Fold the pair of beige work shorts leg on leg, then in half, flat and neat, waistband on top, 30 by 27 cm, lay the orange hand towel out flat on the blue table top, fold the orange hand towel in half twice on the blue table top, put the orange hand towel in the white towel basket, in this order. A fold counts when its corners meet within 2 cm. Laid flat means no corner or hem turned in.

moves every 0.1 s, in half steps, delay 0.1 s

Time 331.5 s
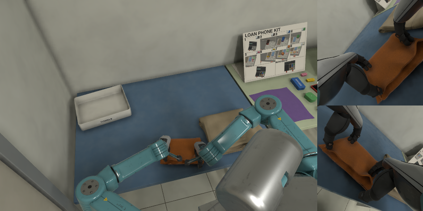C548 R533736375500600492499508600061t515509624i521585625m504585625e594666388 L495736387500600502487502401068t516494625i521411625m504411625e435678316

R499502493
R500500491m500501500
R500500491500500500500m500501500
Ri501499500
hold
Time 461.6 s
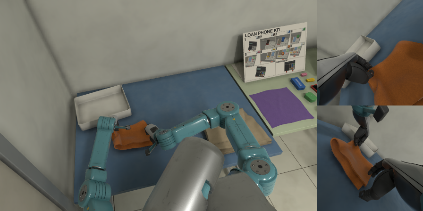C548 R477731403491598517458481589053t515513625i521579626m504582625e562683397 L432732418500600500521500402001t520443616i522423629m504430626e431695323

R494506499498508499500t500502500i500495500m500495500
R494504499498508499500t500502500m500497500
R495506497498508499500
R495506497500508500500t500507499i500495499m500497499
R494506499500508500500t500501500i500499500m500499500
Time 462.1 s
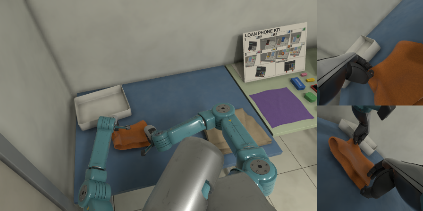C548 R476733402494599516465483592039t515519625i521573625m504574625e557684397 L432732418500600500521500402001t520443616i522423629m504430626e431695323

R494504499498506499500i500501500
R495504497498506499500t500498500
R495504497498506499500
R494504499498506499500
R496504500498506499500
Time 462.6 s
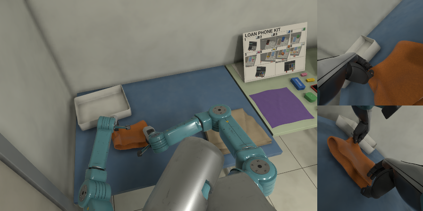C548 R474734402495599515470484594038t515520624i521573625m504573625e554685396 L432732418500600500521500402001t520443616i522423629m504430626e431695323

R496502498500506500500
R496502498500504500500
R498504499
R499506502
R501510503502500501500
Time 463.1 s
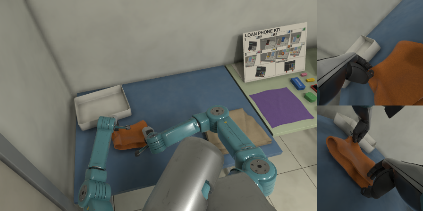C548 R474735402496599515473485595038t515520624i521573625m504573625e552686395 L432732418500600500521500402001t520443616i522423629m504430626e431695323

R499512502504500502500e499500502
R499512502504500502500
R499510502504500502500
R499510502
R500508500502500501500
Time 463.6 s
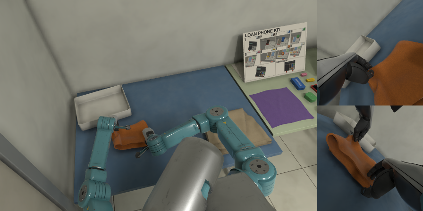C548 R473738403495598518474482595038t515520624i521573625m504573625e551687395 L432731418500600500521500402001t520443616i522423629m504430626e430696323

R500506500
R502506501503500499500i500501500
hold
R500502500500500500500
Rm500501500
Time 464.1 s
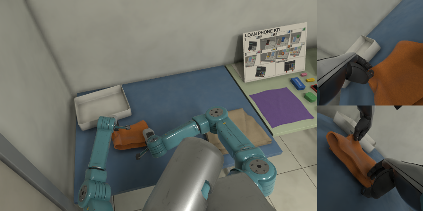C548 R473738403495598519474480594038t515520624i521573625m504574625e551688395 L432732418500600500521500402001t520443616i522423629m504430626e430696323

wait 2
R498502504502500501500t500505500i500496500m500495500
R500502504504500502500
R500502504506500501500i500496500m500495500
R498502504506500501500t500504500i500496500m500495500
R497502505505500503500i500496500m500495500
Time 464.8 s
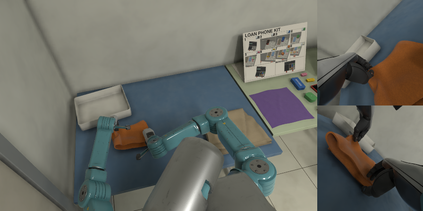C548 R473738404494597523474476594028t515525624i521568625m504568625e551688395 L432732418500600500521500402001t520443616i522423629m504430626e430696323

R497502505505500503500t500503500i500496500m500495500
R497500505t500504500i500496500m500495500
R497500505t500504500i500496500m500495500
R498498508495500497500t500504500i500496500m500495500
R498498510488500497500t500504500i500496500m500494500
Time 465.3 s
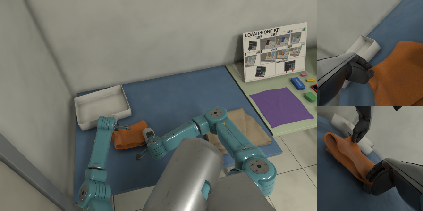C548 R473738405493597524474475593016t515530624i521562625m504561626e551688395 L432732418500600500521500402001t520443616i522423629m504430626e430696323

R498496510485500495500t500505500i500496500m500494500
R498496508485500495500t500505500i500496501m500494500
R499498506486500496500t500505500i500496501m500494500
R498498504488500497500t499505500i500495500m500494499
R498498504492500498500t499506499i500492499m500493499
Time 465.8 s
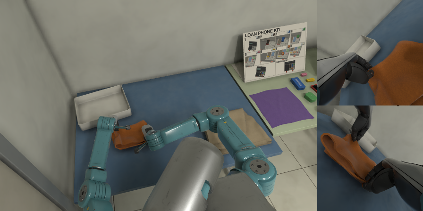C548 R472737407497599513473486595006t516534625i521557626m504554626e552686395 L432732418500600500521500402001t520443616i522423629m504430626e430696323

R499500502494500499500t500508499i500492499m500493499
Rt500504499i500492498
Rt500508498i500494498m501497498
Rt501515496i499490497m501494497
Rt502522493i498487495m501493496
Rt502522492i498486494m501492496
hold
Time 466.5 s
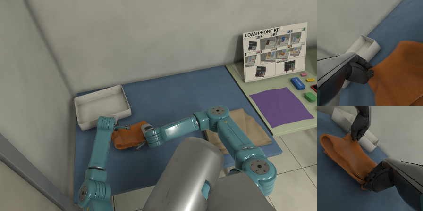C548 R472737407497600509473490596001t515535626i521552626m504550626e552686396 L432732418500600500521500402001t520443616i522423629m504430626e430696323

R500500500
R499496502t502521493
R499492502
R498488504e499486502
R498484504
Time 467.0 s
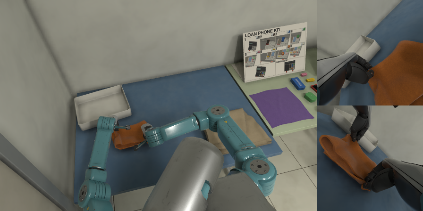C548 R472736407497600509473490596001t515535625i521553626m505550626e552685396 L432732418500600500521500402001t520443616i522423629m504430626e430696323

R497484505
R499484506
R498482508500498500500
R500482509500496500500
R499484511500496500500
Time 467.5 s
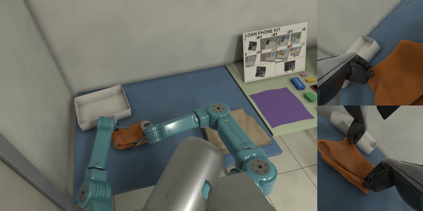C548 R472731409497600509472490596000t515536625i521553626m505550626e552682396 L432732418500600500521500402001t520443616i522423629m504430626e431696323

R499484511500494500500
R499484513500494500500
R500484513500496500500
R500486515500496500500
R500488515
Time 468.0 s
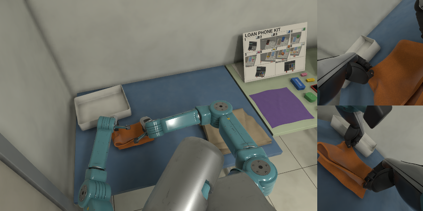C548 R472728411497600509468490594000t515536625i521553626m505550626e554680397 L432732418500600500521500402001t520443616i522423629m504430626e431696323

R500490513500496500500
R501490512
R500492509500496500500
R501496507
hold
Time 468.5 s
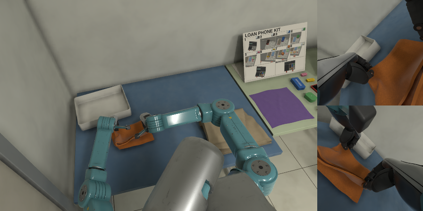C548 R472725415497600509465490593000t515536625i521553626m505550626e555679397 L432732418500600500521500402001t520443616i522423629m504430626e431696323

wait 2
R500500500
R499498502
R497492505
R498488508500498500500
R498486510
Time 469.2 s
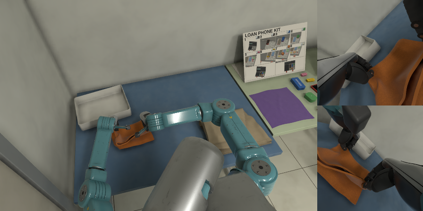C548 R472723416497600509464491593000t515536625i521553626m505550626e555678398 L432732418500600500521500402001t520443616i522423629m504430626e431696323

R499484513500498500500
R498482514
R498482514500498500500
R497484516502496501500
R496486518
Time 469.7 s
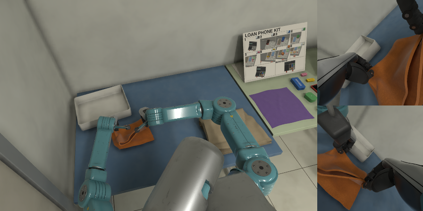C548 R471719420496600509462490592000t515536625i521553626m505550626e556676398 L432732418500600500521500402001t520443616i522423629m504430626e431696323

R495488520500496500500e504486502
R494492522
R496496522500496500500
R495498526
R493500530500498500500
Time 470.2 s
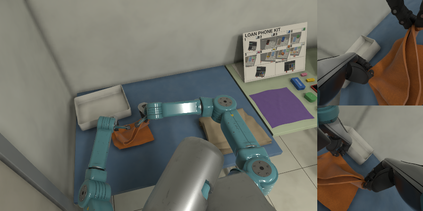C548 R470717426496600509460490591000t515536625i521553626m505550626e556674398 L432732418500600500521500402001t520443616i522423629m504430626e431696323

R491500529500496500500
R494500528
R494500523502498501500
R495500515502498501500
R499504506505498503500
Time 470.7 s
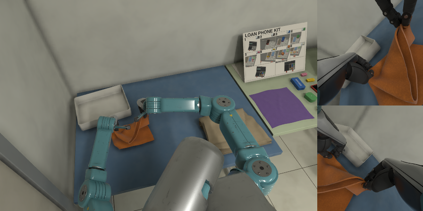C548 R468717432496599509458490590000t515536625i521553626m505550626e554674398 L432732418500600500521500402001t520443616i522423629m504430626e431696323

R503508499509498504500
R505514494513500506500
R506518492512500508500
R506518492510500507500
R507516490509500504500
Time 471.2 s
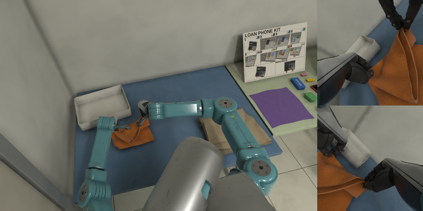C548 R469720432491598518458480588000t515536625i521553626m505550626e557677398 L432732418500600500521500402001t520443616i522423629m504430626e431696323

R506512492
R502508496502500501500
hold
R500500500
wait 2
R498500495502500501500
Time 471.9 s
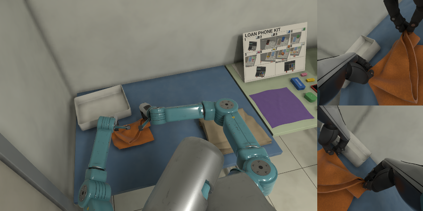C548 R470722430490597521458477588000t515536625i521553626m505550626e559679398 L432732418500600500521500402001t520443616i522423629m504430626e431696323

R495500491
R492502488502502501500
R491502485e489496499
R492504483502502501500
R494502484502502501500
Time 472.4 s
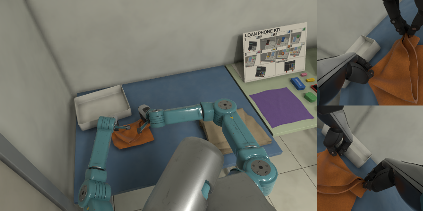C548 R468722427489597523459475588000t515536625i521553626m505550626e557679398 L432732418500600500521500402001t520443616i522423629m504430626e431696323

R495504482502502501500
R497506483502504501500
R499508482502502501500
R501508483504502502500
R503512484
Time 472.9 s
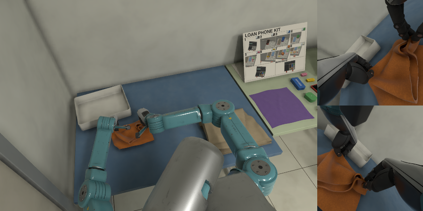C548 R467724423489596525462473588000t515536625i521553626m505550626e556681397 L432732418500600500521500402001t520443616i522423629m504430626e431696323

R504514482502500501500
R506516483502500501500
R507518485
R507518485502500501500
R508518488
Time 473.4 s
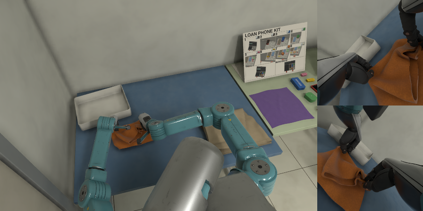C548 R469728419488596527462471588000t515536625i521553626m505550626e556683397 L432732418500600500521500402001t520443616i522423629m504430626e431696323

R509518491
R509516491
R508514493498500499500
R507514494e504498500
R509514495496500498500
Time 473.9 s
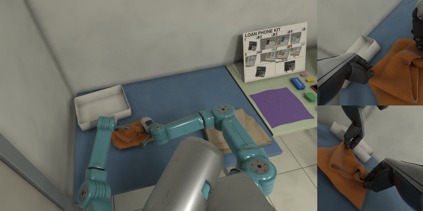C548 R471732417488596526462471588000t515536625i521553626m505550626e558686397 L432732418500600500521500402001t520443616i522423629m504430626e431696323

R509512495
R508512497
R507510499
R504506500498500499500
hold
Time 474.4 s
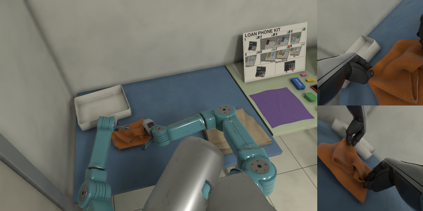C548 R473735416489596525462472588000t515536625i521553626m505550626e559686396 L432732418500600500521500402001t520443616i522423629m504430626e431695323

R500500500
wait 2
Lt494534509i499514495m500506499
Lt493546508i499508495m500501499
Lt493552504i499502493m500495499
Lt498519501i500493499m500492500
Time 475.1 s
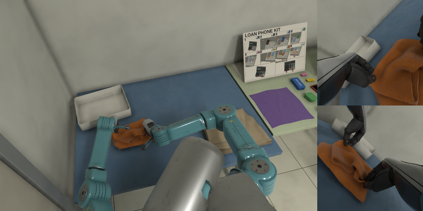C548 R473735416489596525462473588000t515536625i521553626m505550626e559686396 L432732418500600500521500402019t516468624i521434625m504434625e431695323

Lt501498499i500494501
Lt502489500i500496502
Li500498501
hold
hold
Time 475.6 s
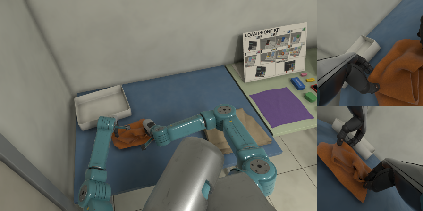C548 R473735416489596525462473588000t515536625i521553626m505550626e559686396 L432732418500600500521500402041t515482624i521426625m504426625e431695323

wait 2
L500498500
L499494502
L498490504
L498486504
L499482502
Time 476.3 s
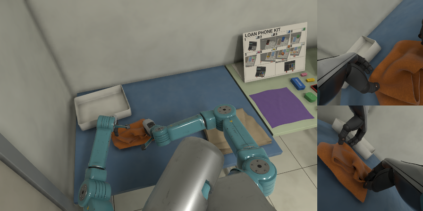C548 R473735416489596525462473588000t515536625i521553626m505550626e559686396 L432730418500600500521500402040t515481624i521425625m504426625e431694323

R500500500500498500500 L500478500502500501500
R500500500500496500500 L501476494506502501500
R500500500500494500500 L502474486508504502500
R500500500500492500500 L505474480510506502500
R500500500500492500500 L507474479514508502500
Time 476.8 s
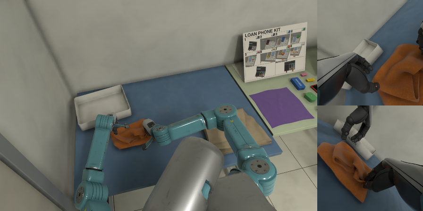C548 R473735416488596524458473587000t515536625i521553626m505550626e561686397 L432723416499600506519506402040t515481624i521425625m504426625e427696320

R500502500500490500500 L511480476516508503500
R500502500500490500500 L516488474516508503500
R502500501500490500500 L525496474515510500500e476530465
R502500501500490500500 L532500473515512500500
R500500500500490500500 L539502472515512500500
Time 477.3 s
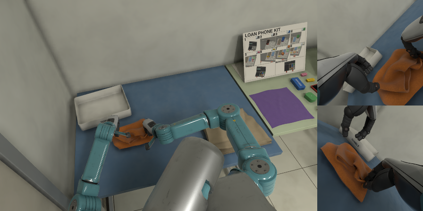C548 R473735416486596523451473583000t516536625i521553626m505550626e564685397 L438720410498598521510521403040t515481624i521425625m504426625e421704311

R500500500500492500500 L544502472515510500500
R500500500500492500500 L545502474515510500500
R500500500500492500500 L539504478513510501500
R502500501500492500500 L531506481513508501500
L523512484513504500500
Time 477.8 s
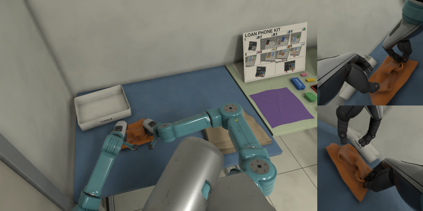C548 R473735415484596522445473579000t516536625i521553626m505550626e566685397 L448721404499594534501534406040t515481624i521425625m504426625e420712304

L517522486513502500500
L511528490509500500500
L508528493508500502500
L504522495506500501500
hold
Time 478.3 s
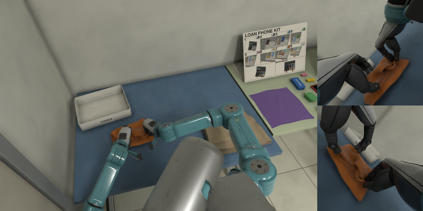C548 R473735416484596522444473578000t516536625i521553626m505550626e567685397 L451727402499591542501542409040t515481624i521425625m504426625e421719298

hold
hold
L500504500498500499500
L499508502496500500500
L499512502494500499500
L498514504491500500500
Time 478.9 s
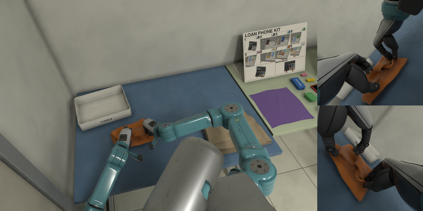C548 R473735416484596522444473578000t516536625i521553626m505550626e567685397 L451728402500591541501541409040t515481624i521425625m504426625e422719298

L497516503491500500500
L497514503489500499500
L498514504489500499500
L498514504489500499500
L498514504489500499500
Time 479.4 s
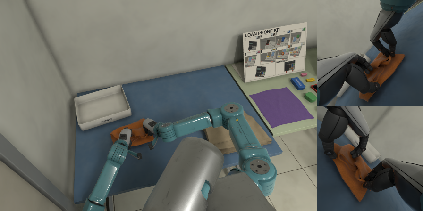C548 R473735416484596522444473578000t516536625i521553626m505550626e567685397 L450732402500595532501532405040t515481624i521425625m504426625e422717300

L498512504489500499500
L500510504491500500500
L498508504493500501500
L499504502496500500500
hold
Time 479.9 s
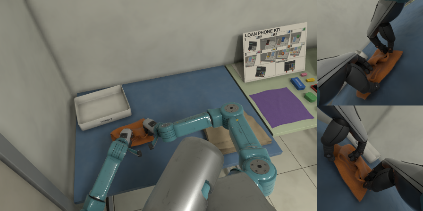C548 R473735416484596522444473578000t516536625i521553626m505550626e567685397 L450735403500597524501524403040t515481624i521425625m504426625e423716303

hold
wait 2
L501500503502500501500t500498500i500502500m500503500
L500500504504500500500t500496500i500504500m500505500
L500502504504500500500t500496500i500504500m500505500
L498502504506500501500t500496500i500504500m500505500
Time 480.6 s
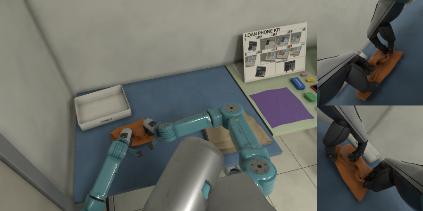C548 R473735416484596522444473578000t516536625i521553626m505550626e567685397 L450735404500597526501526403035t515479624i521428625m504430625e423716303

L500500504506500501500t500496500i500504500m500505500
L499498506504500500500t500496500i500504500m500505500
L501498507t500496500i500504500m500505500
L501498507498500499500t500496500i500504500m500505500
L498498508494500499500t500496500i500504500m500505500
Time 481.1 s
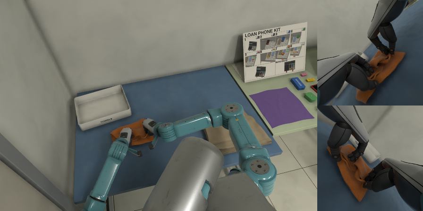C548 R473735416484596522444473578000t516536625i521553626m505550626e567685397 L450735405500596529501529404023t515474624i521434625m504437625e424716303

L498496508487500500500t500495500i500504500m500505500
L500494509484500501500t500495500i500504500m500506500
L500494509483500499500t500495500i500504500m500506500
L498494508485500500500t500495500i500505500m500506499
L499494506489500499500t500494500i500505500m500507499
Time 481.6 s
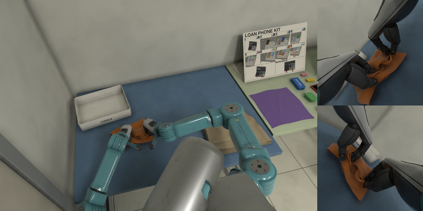C548 R473735416484596522444473578000t516536625i521553626m505550626e567685397 L450734407500599516501516401011t515468625i521441625m504445626e425710310

L501496503t500493499i500505500m500507499
Li500506500m501507499
Lt500496499i500507500m501503499
Li500508499m501503498
Li500509498
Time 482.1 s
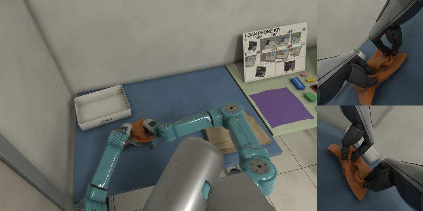C548 R473735416484596522444473578000t516536625i521553626m505550626e567685397 L450733407500599514501514401007t515469626i521446627m504447627e426709311

L500500500t501486496m500507497
Lt501479493i499511495m500509496
Lt502473491i498514494m501511495
hold
Li498514494
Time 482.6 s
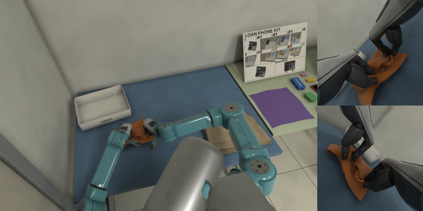C548 R473735416484596522444473578000t516536625i521553626m505550626e567685397 L450733407500599514501514401004t515467625i521448626m505448627e426709311

hold
hold
L500496500
L500492500e494490504
L500488500
L500486500
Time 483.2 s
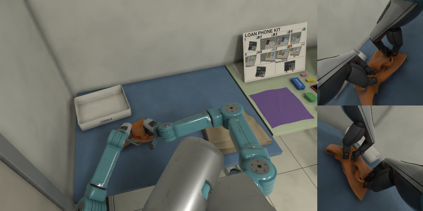C548 R473735416484596522444473578000t516536625i521553626m505550626e567685397 L450732407500599514501514401004t515467625i520448626m505448627e425708312

L500484500
L499484502
L496486500
L495486497
L491486496
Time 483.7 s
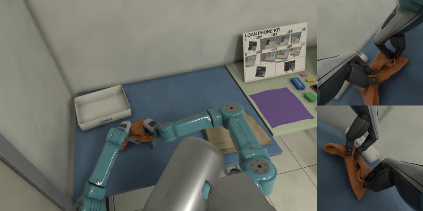C548 R473735416484596522444473578000t516536625i521553626m505550626e567685397 L449728407500599514501514401004t515467625i520448626m505448627e424706312

L489486495
L488488497
L488488497
L488490497
L489492495
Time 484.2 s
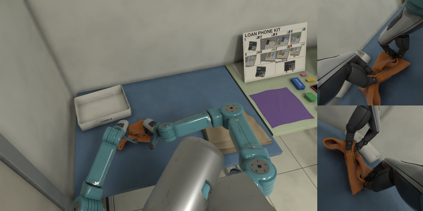C548 R473735416484596522444473578000t516536625i521553626m505550626e567685397 L447725406500599514501514401004t515467625i520448626m505448627e423705312

hold
hold
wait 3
L498500499504500500500
L499500497509500500500
L499500497513500500500
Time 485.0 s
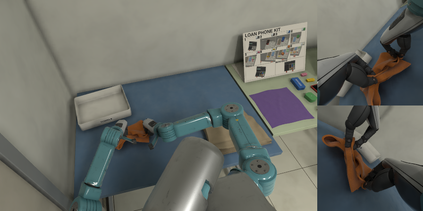C548 R473735416484596522444473578000t516536625i521553626m505550626e567685397 L446724406500599515501515401004t515467625i520448626m505448627e421705311

L499500497517500501500
L497500497519500502500
L497500497522500501500
L499500497522500499500
L500502496524500500500m499512494
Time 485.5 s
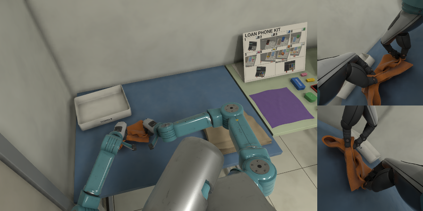C548 R473735416484596522444473578000t516536625i521553626m505550626e567685397 L445724406500595532501532405004t515466625i520448626m505447627e420712303

L500502496526500501500
L498502495526500501500i500515493
L497502497524500500500t503475491i500516493
L499502497526500501500
L497502497526500501500
